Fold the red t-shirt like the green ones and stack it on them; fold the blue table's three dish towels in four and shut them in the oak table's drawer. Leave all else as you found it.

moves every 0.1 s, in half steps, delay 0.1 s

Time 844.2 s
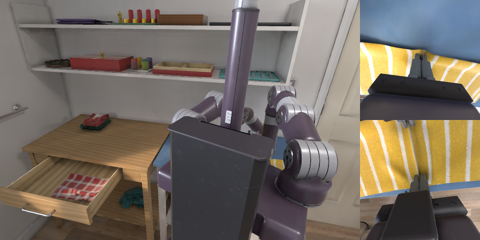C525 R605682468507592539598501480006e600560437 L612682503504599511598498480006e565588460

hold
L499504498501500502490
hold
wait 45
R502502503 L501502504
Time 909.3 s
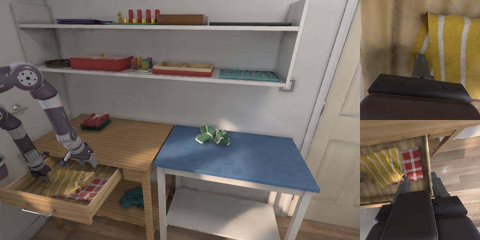C525 R385659456509593536598499480056e366538421 L297713487495597523598510480000e286590461

L505502457
L506502459
L504502464
L504502469
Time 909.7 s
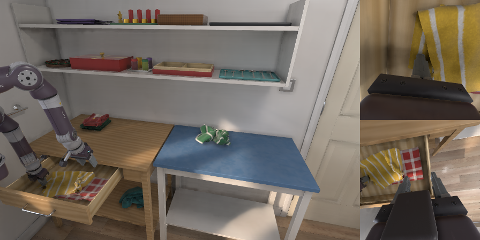C525 R385659456509593536598499480056e366538421 L299713479495597523597510480000e287590455

L503502471
L502502474
L501502479
L500502482
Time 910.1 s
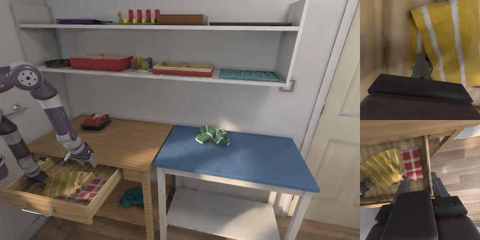C525 R385659456509593536598499480056e366538421 L300713474495597523597510480000e288590451

L498502488
L497500490
L499490494
L499478498
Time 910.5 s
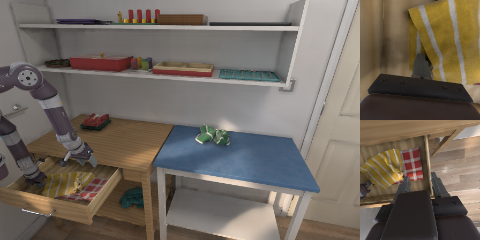C525 R385659456509593536598499480056e366538421 L300712471495597523597510480000e289590450

L506466511
L512460523
L522454543
L528452553
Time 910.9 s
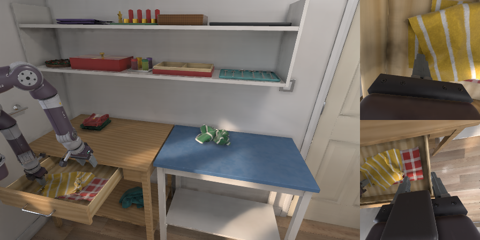C525 R385659456509593536598499480056e366538421 L302706474495597523597510480000e290583451

L519468537
hold
L500498500
hold
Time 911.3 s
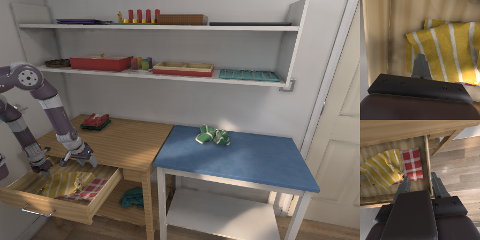C525 R385659456509593536598499480056e366538421 L306700482495597523597510480000e293577457

hold
L497500499
hold
L497500499
hold
L497500499
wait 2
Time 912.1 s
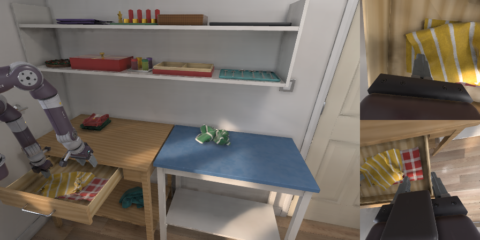C525 R385659456509593536598499480056e366538421 L306700482495597523597510480000e293578457

hold
L499514516506500495500
L501530533511502492500
L500536538514502493500
L499532537516502492500
